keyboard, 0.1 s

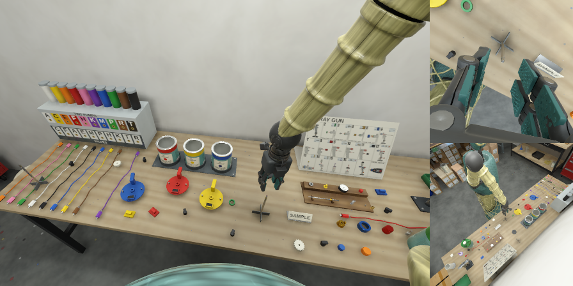R 201 582 406, 0 100 -1, 100 0 10, 40. Base. Camera 818, 0 68 73, 100 0 0

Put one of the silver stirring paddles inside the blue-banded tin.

> d1 f10 w2
